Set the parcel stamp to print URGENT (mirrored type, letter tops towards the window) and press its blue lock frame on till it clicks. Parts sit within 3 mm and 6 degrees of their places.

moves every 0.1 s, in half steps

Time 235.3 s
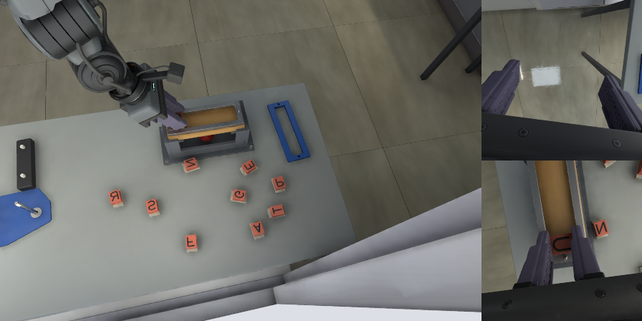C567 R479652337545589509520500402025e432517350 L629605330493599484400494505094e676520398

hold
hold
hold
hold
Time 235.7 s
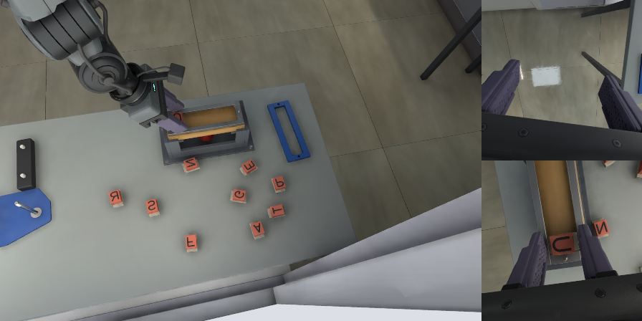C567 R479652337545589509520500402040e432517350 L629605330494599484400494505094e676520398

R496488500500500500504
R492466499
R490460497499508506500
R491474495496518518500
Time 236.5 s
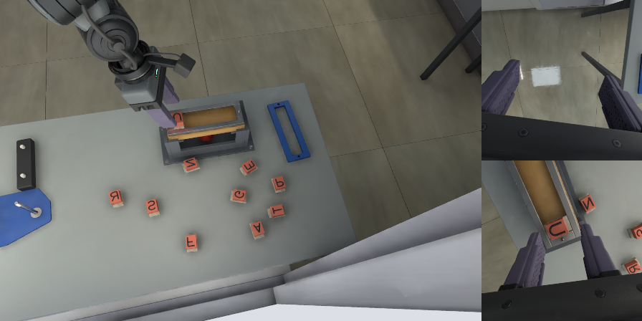C567 R476644335525597495496496400044e427510357 L629605330493599484400494505094e676520398

R486500484491530521500
R484502484489530521500
R484502484490530519500
R484502484488532517500
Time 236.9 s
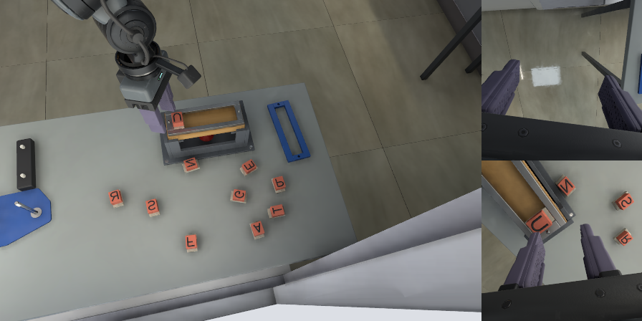C567 R473644332510598485477488403044e427511356 L629605330494599484400494505094e676520398

R484504482488532515500
R484504484488532513500
R484504482487532510500
R484504482485532508500
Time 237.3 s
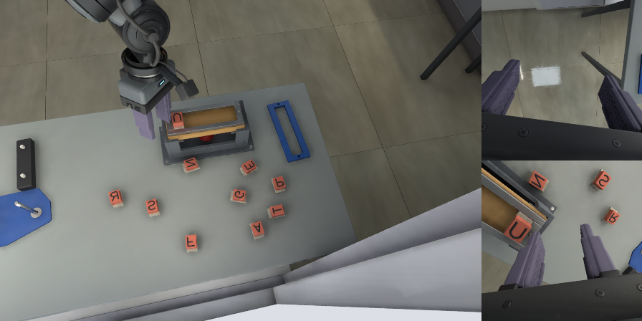C567 R469645328494596474453474415044e429513354 L629605330494599484400494505094e676520398

R484504482485532506500
R484504482486534502500
R484506482488534501500
R484506482488534499500
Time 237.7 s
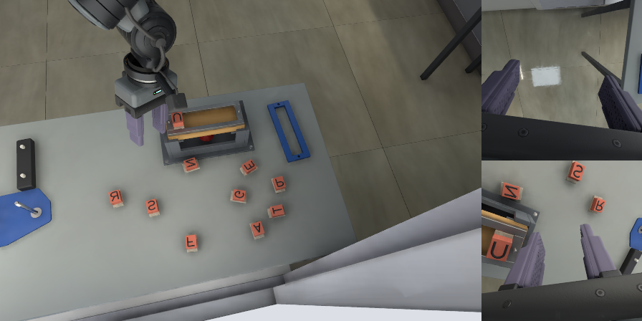C567 R465646324485593467434466433044e431515351 L629605330494599484400494505094e676520398

R484506480486534496500
R484506482489534493500
R486506482491534491500
R484506482491534489500
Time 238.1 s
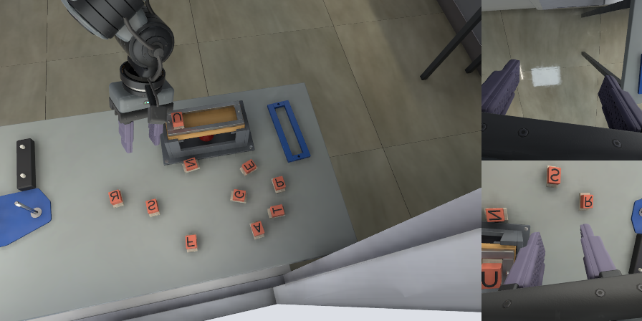C567 R462648319481591464417466456044e432517350 L629605330494599484400494505094e676520398

R486506482491534489500
R484506482491534489500
R486508482493534487500
R486508484493534487500
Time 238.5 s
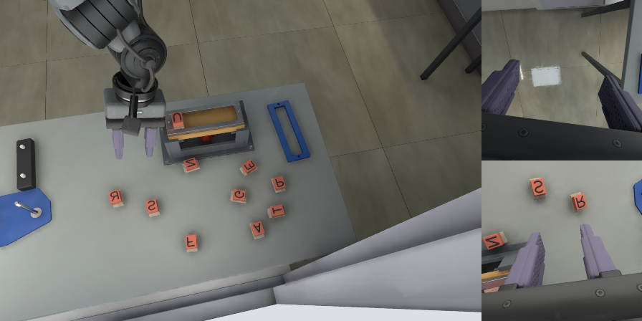C567 R458649316481591464406472481044e432518350 L629605330494599484400494505094e676520398

R486508482491534487500
R486510482491532487500
R488510484493532487500
R488510484493534487500
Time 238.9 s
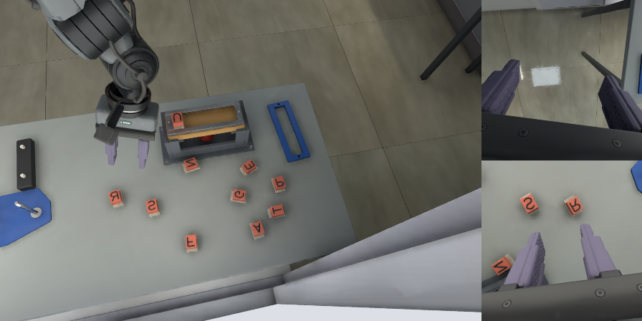C567 R456651312480591464402482507044e433519349 L629605330494599484400494505094e676520398

R486510484495534487500
R486510484495534487500
R488512484497534488500
R488514486499534488500
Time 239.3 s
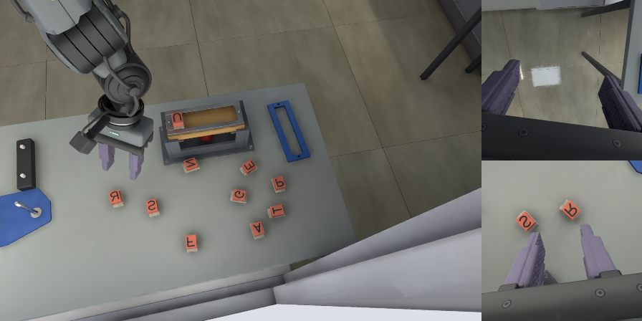C567 R453654308480592466406492533044e434520348 L629605330494599484400494505094e676520398

R488514486499536490500
R487514488499536492500e514506484
R489514489499536492500
R490514487499536494500
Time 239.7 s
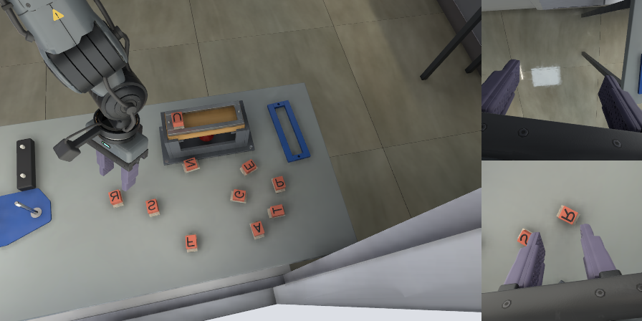C567 R450657306478593471419498558044e437523345 L629605330494599484400494505094e676520398

R487516492500536496500
R491518493500536498500
R491518493498536502500
R491518495498536504500
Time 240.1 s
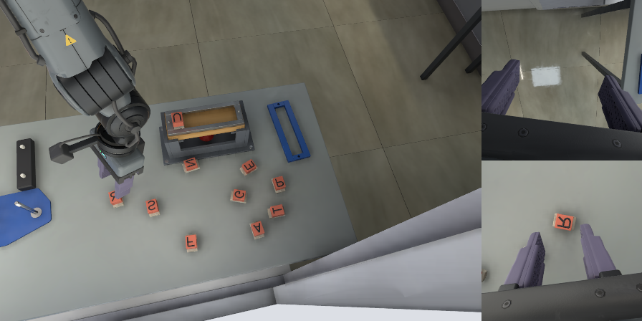C567 R448661304471593478438500578044e441527342 L629605330494599484400494505094e676520398

R493518495498536504500
R492520497497536506500
R494518499495534507500
R496514500495528509500
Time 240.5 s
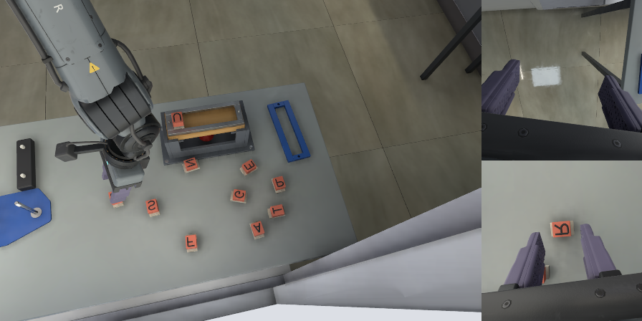C567 R446665303462591483460500592044e446533339 L629605330494599484400494505094e676520398

R498510502497518508500
hold
R500500500500502500500
hold
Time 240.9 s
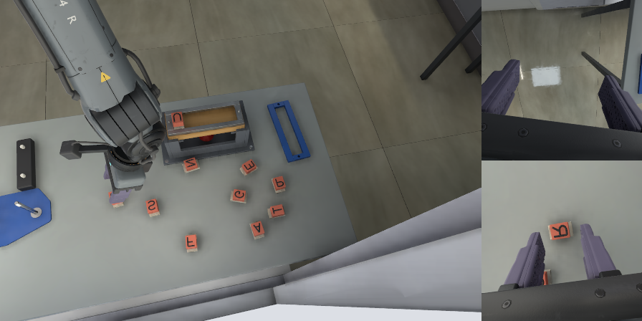C567 R446666304459590485466500594044e449536338 L629605330494599484400494505094e676520398

hold
R500500500
R498502500
R495516495
R493530491
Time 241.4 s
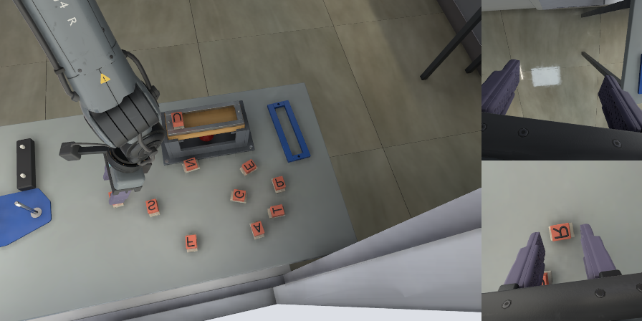C567 R445667303459590485466500594044e450537338 L629605330493599484400494505094e676520398

R491536493
R487534494
R487528494
R491520495
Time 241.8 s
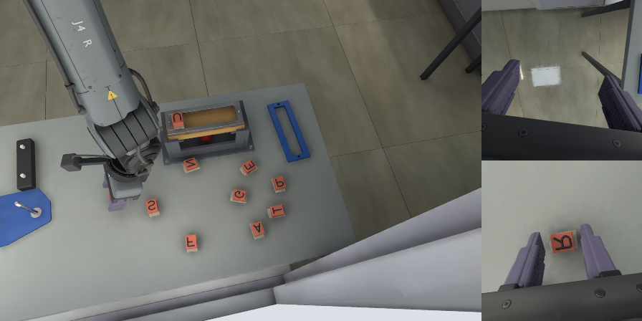C567 R443675302459590485466500594044e454543338 L629605330494599484400494505094e676520398

R496510498
R498504500
hold
R500500500500500500460
R500498500500500500460
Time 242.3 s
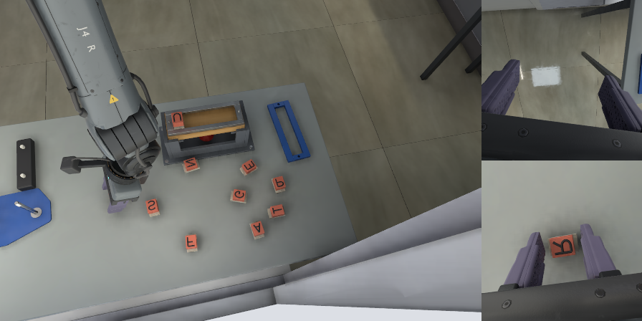C567 R442676301459590485466500594044e455544338 L629605330494599484400494505094e676520398

R500498500500500500460
hold
R500500500500500500467
hold
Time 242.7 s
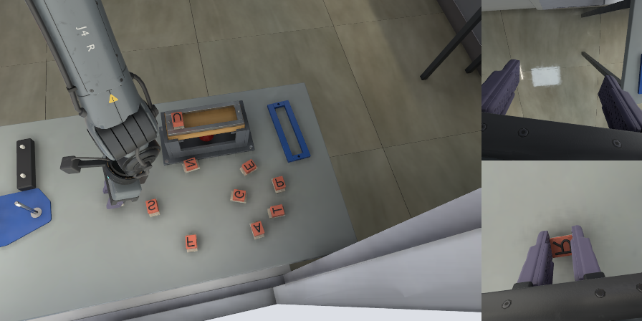C567 R442676301459590485466500594025e455544338 L629605330494599484400494505094e676520398

R502498500
R508482503500498500500
R512466503500492498500
R510466501503480494500
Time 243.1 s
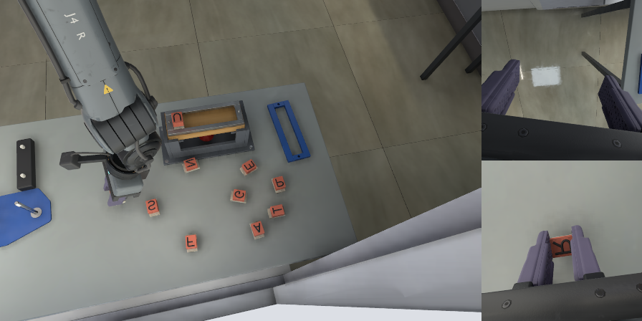C567 R444672302460590484463500593025e452540338 L630605330494599484400494505094e676520398

R508474501507470493500
R511478505507464493500
R515480508503462492500
R517482512503462494500e477468507
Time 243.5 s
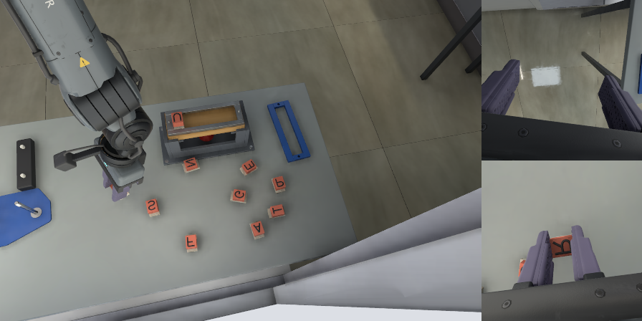C567 R447666303471593478438499578025e445533340 L629605330493599484400494505094e676520398

R517482512502462498500
R519482510500462500500
R516484514500464502500
R516482514500464504500
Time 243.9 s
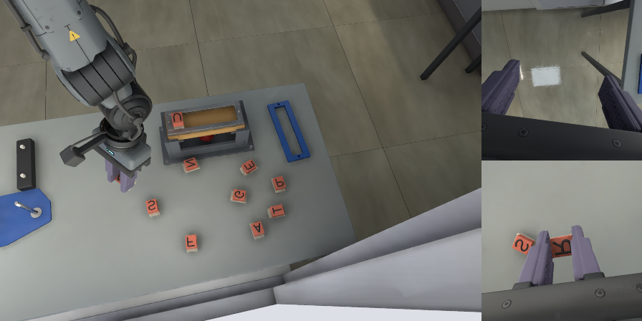C567 R451662306477593471418498558025e441527342 L629605330493599484400494505094e676520398

R519482512501462506500
R518482514501462508500
R518482516501464510500
R516482516501464510500
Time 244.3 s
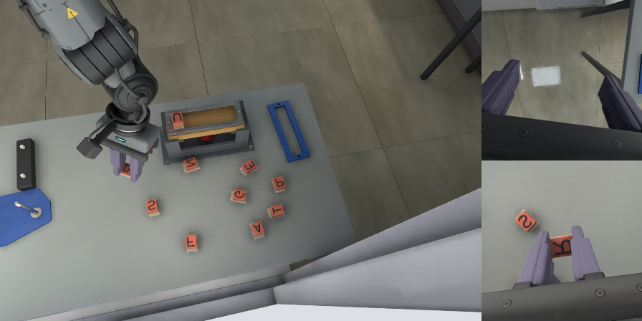C567 R454659309480592466407493535025e438524344 L629605330493599484400494505094e676520398

R516482514503464512500
R516482514503464512500
R518484516505464513500
R516484518507466513500
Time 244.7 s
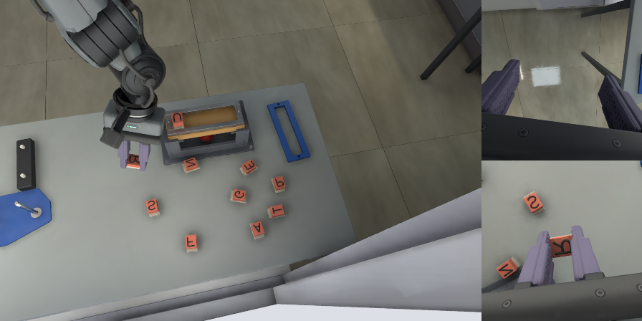C567 R458654313481591463402482505025e436522346 L629605330493599484400494505094e676520398

R518482516507466513500
R518482516507466513500
R518484516507466513500
R518484516507464513500
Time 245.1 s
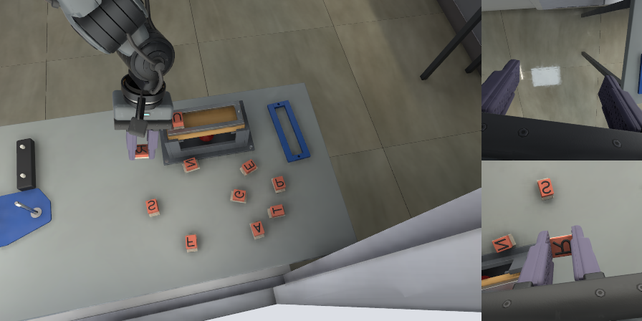C567 R462651316482591463405473481025e434520347 L629605330493599484400494505094e676520398

R518482518507464513500
R518482518507466513500
R518484518509466511500
R518484516509466511500
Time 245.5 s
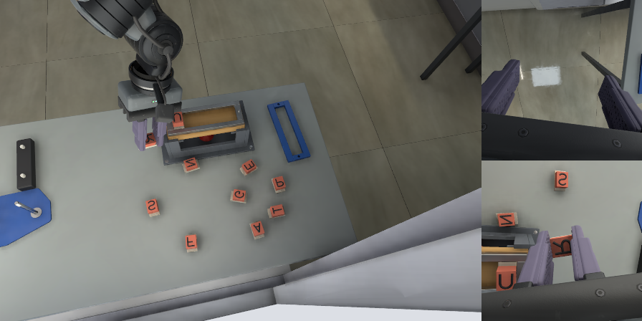C567 R466647321483592463419466452025e433518349 L629605330493599484400494505094e676520398

R520484517509464509500
R520486518511464507500
R518486520511464505500
R520488520512464501500
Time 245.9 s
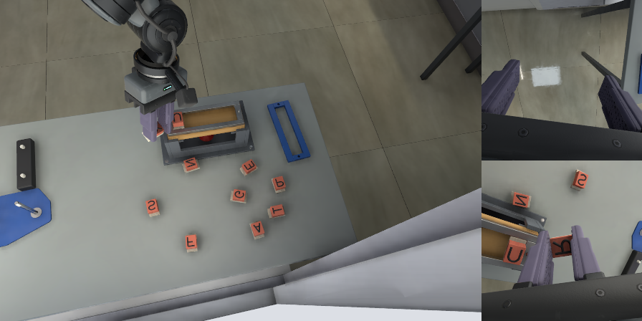C567 R470644324487593466435466432025e431515351 L629605330493599484400494505094e676520398

R522488519514466500500
R520488518514466498500
R520490518515466494500
R522492519513466491500
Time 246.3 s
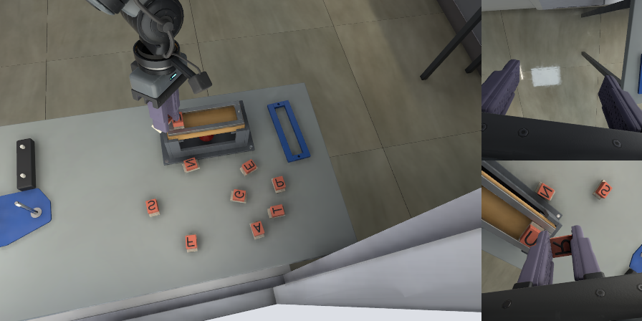C567 R475641329499597475457477413025e429512354 L629605330493599484400494505094e676520398

R522492519513466490500
R522492519514466488500
R520494518512468485500
R520498518512468483500
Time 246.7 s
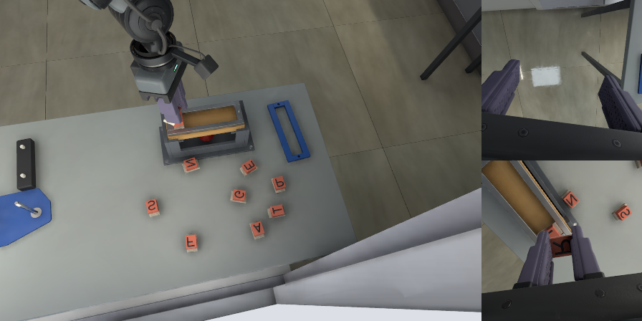C567 R480640333513598486479489403025e427510356 L629605330493599484400494505094e676520398

R520500520512468481500
R518502518511468479500
R518506516509470479500
R515512512507470479500
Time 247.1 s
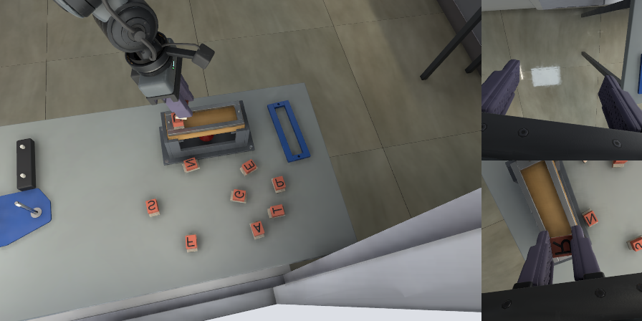C567 R484641337530595498502498400025e427510357 L629605330493599484400494505094e676520398

R513514510507472477500
R509512507507476479500
R505510505504480482500
R502506502503490490500
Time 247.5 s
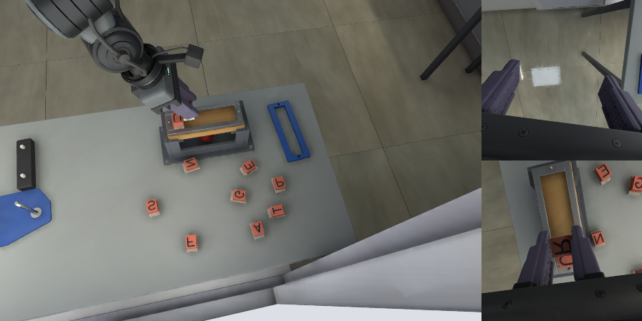C567 R486643338543590508519500402025e429512354 L629605330494599484400494505094e676520398

hold
R500500500500500500500
hold
R500502500
R500512500
R500522500
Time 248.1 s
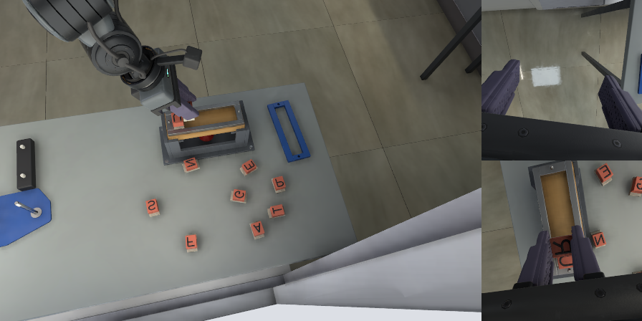C567 R486644338543590509519500402025e429513353 L629605330493599484400494505094e676520398

R500526500
R498524500
R498520500
R500518500
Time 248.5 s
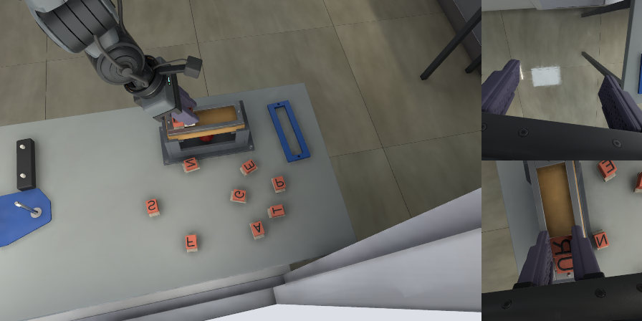C567 R485650338543590509519500402025e432517350 L629605330494599484400494505094e676520398

R498516500
R498514500
R498508500
hold
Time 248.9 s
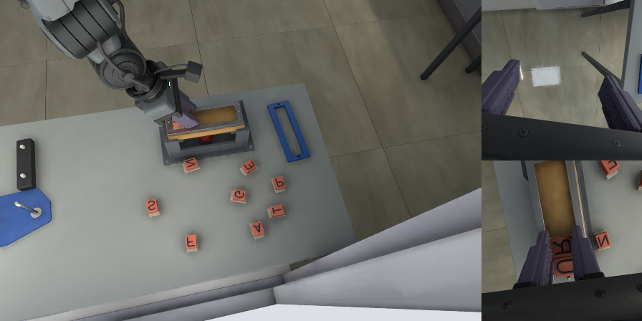C567 R485652338543590509519500402025e433519349 L629605330494599484400494505094e676520398

hold
hold
R500502500500500500515
hold
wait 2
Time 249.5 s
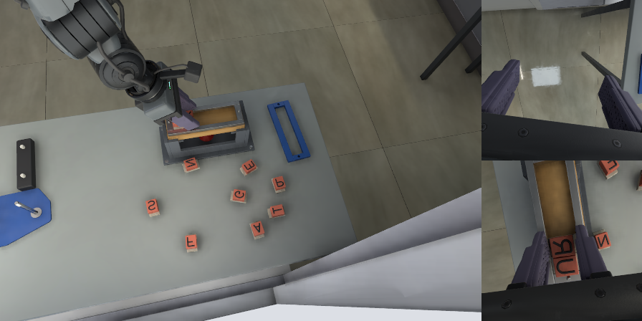C567 R485652338543590509519500402040e433519349 L629605330494599484400494505094e676520398

hold
hold
R498488500500500500504
R492468499
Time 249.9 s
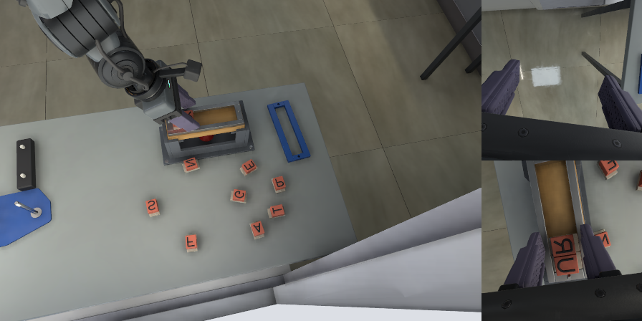C567 R485650338543590509519500402044e432518350 L630605330494599484400494505094e676520398

R493458495502508504500
R497462494503520508500
R507478491505530511500
R516492482505536511500
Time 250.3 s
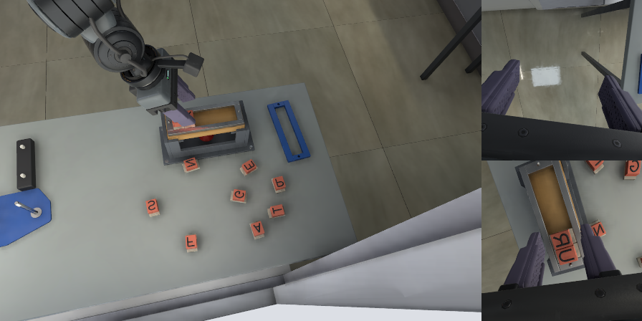C567 R485644337539592504502503400044e429512354 L629605330493599484400494505094e676520398

R525502477505536511500
R525506477505536509500
R523508475503536508500
R523510475503536508500
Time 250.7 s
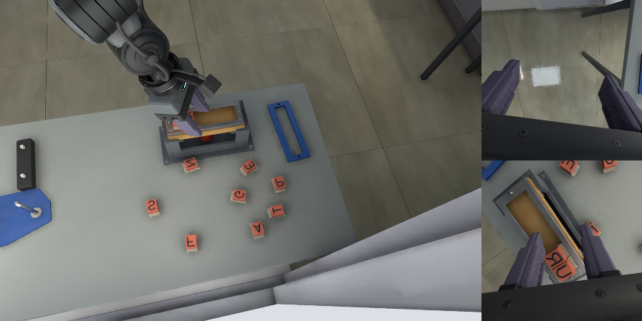C567 R490645331532595497474506404044e431515351 L629605330494599484400494505094e676520398

R525510477501536508500
R523510479501536508500
R523510477501536508500
R523510475499536506500
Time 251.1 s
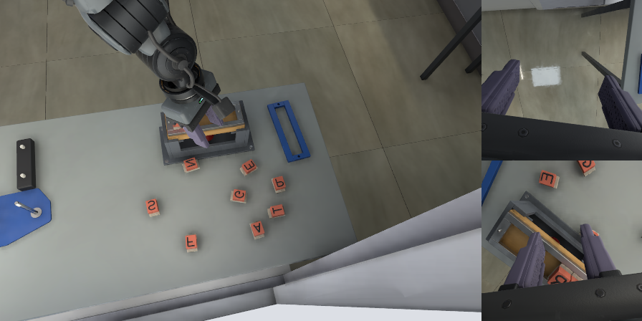C567 R496647326525596490448504414044e435519347 L629605330494599484400494505094e676520398

R523510477497536506500
R521512478497538506500e523518477
R523512477498538504500e525518475
R523512475498536502500
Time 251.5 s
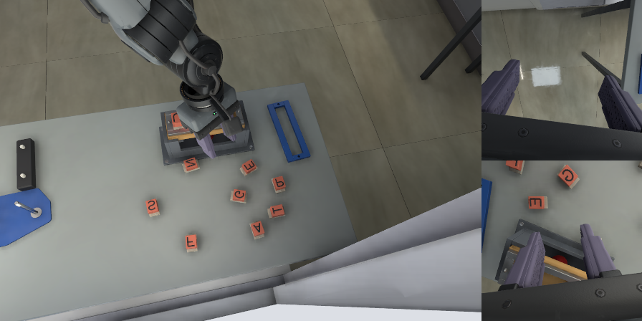C567 R501650321518597482426501433044e439523342 L629605330494599484400494505094e676520398

R521512478496536502500
R521514478496538503500
R523516479496538502500
R523516479494536501500
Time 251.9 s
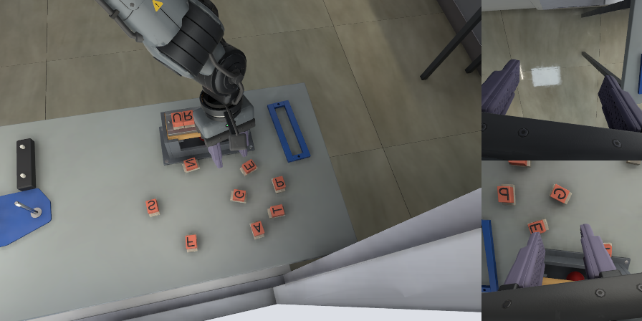C567 R505653316510596475410498456044e445529338 L629605330494599484400494505094e676520398

R518518482494536501500
R518520480492536499500
R516522482492536499500
R514526484492536499500
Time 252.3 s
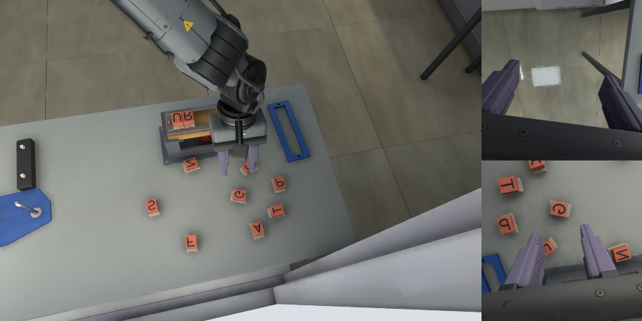C567 R509657312504595469402497479044e451535336 L629605330494599484400494505094e676520398

R512528485490536497500
R509528489490536497500
R505528493490532497500
R503524494490526497500
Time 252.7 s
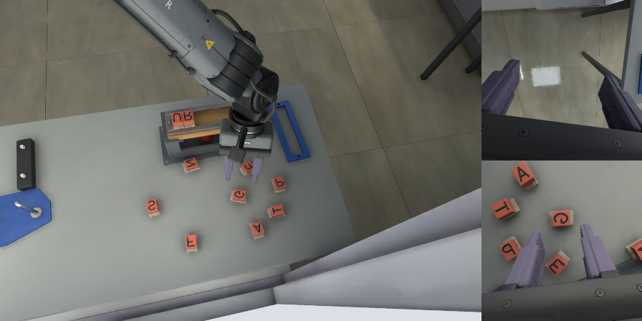C567 R511664310497592462400499506044e457543335 L629605330494599484400494505094e676520398

R500516498494518497500
hold
R500500498
hold
hold
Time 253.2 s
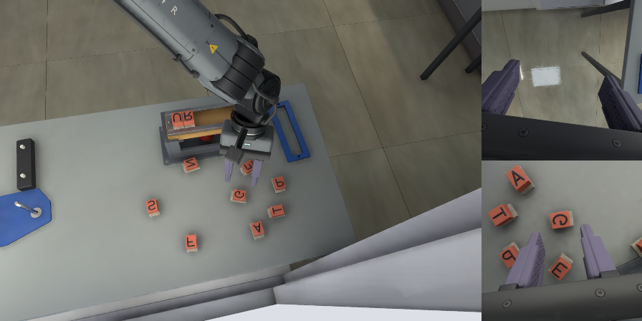C567 R511666309495592460401500514044e459545336 L629605330494599484400494505094e676520398

R499516492
R500530484500502500500
R500536484e527518495
R498536484
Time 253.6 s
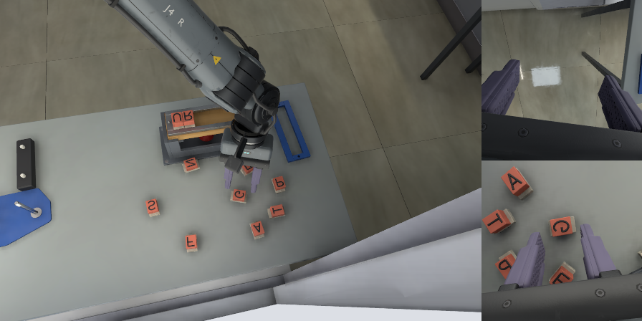C567 R511671307494592460401500515044e462548336 L629605330494599484400494505094e676520398

R498530486
R499522492
R498510496
R500502498
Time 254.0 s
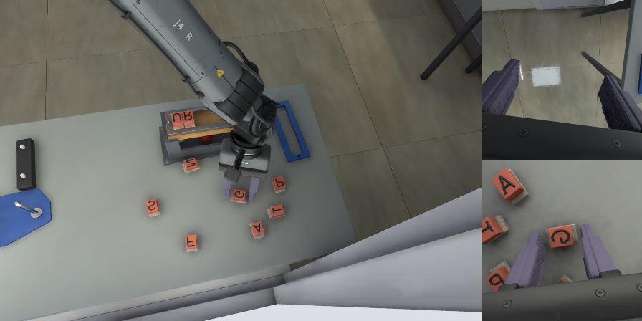C567 R511676304494592460401500515044e465550336 L629605330494599484400494505094e676520398

hold
R500500500498500500460
R500500500498500500460
R500500502500500500460
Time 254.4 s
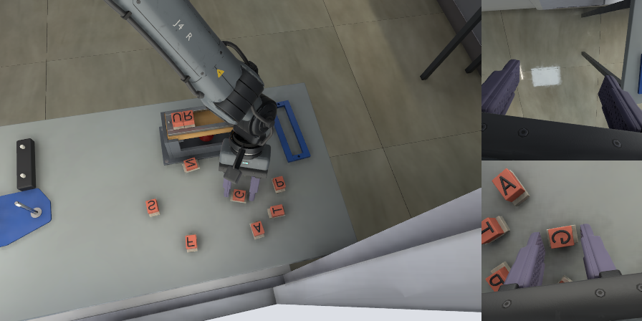C567 R511676304494591459401500515044e465550336 L629605330494599484400494505094e676520398

R500500500
hold
R500500500500500500466
hold
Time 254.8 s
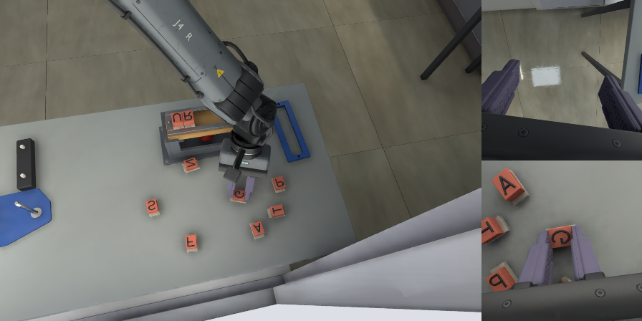C567 R511676304494591460401500515025e465550336 L629605330494599484400494505094e676520398

hold
R502490504
R501470510500502500500
R499454512500512500500
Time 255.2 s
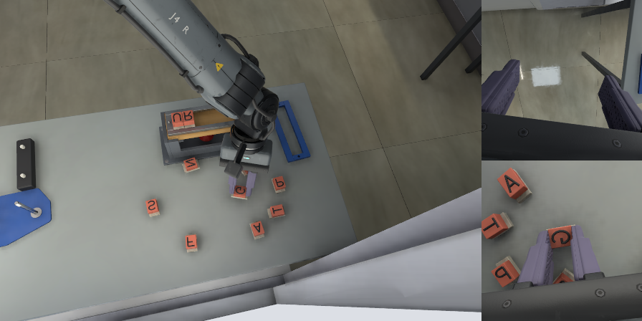C567 R511673306494591460401501515025e463549336 L629605330494599484400494505094e676520398

R495448509500526500500
R492452513500534500500
R486456518502536502500
R481458526502538502500
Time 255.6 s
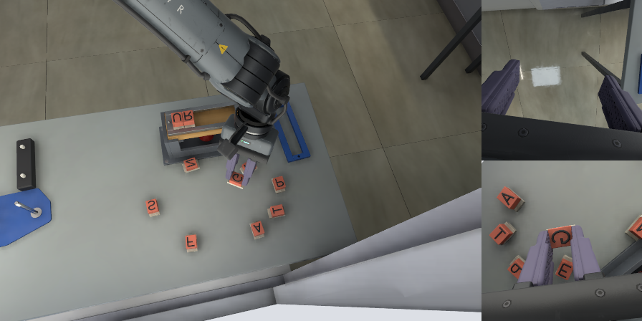C567 R509661309484591463409500541025e459546337 L629605330493599484400494505094e676520398

R478460532500538500500
R476464535500538500500
R473468537500538502500
R475470537500538502500e502508504
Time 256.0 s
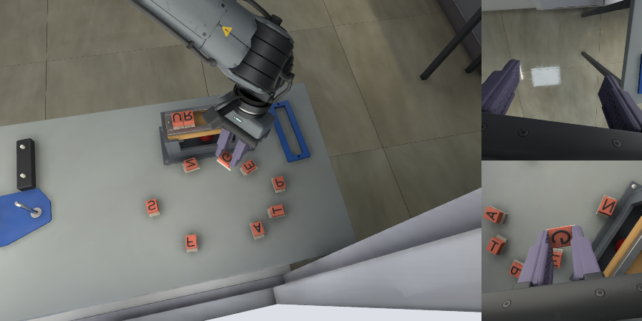C567 R504654316475591468422501562025e456547340 L629605330493599484400494505094e676520398

R475472541502538500500
R473474541502538500500
R473476543502536502500
R474476545502536502500e507496491
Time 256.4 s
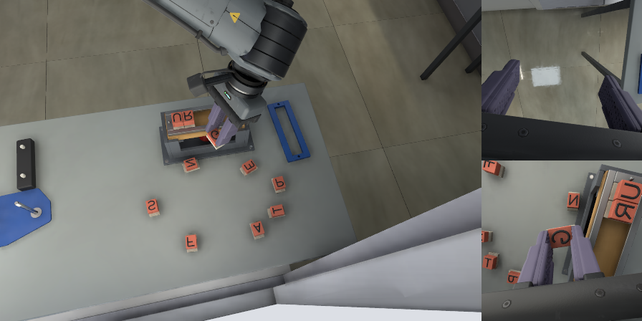C567 R498647327467592478445500583025e455548341 L629605330493599484400494505094e676520398

R475476543500538500500e513480477
R475478543500538500500e512464465
R472482547502538500500e512462467
R477490540502534502500e509474477
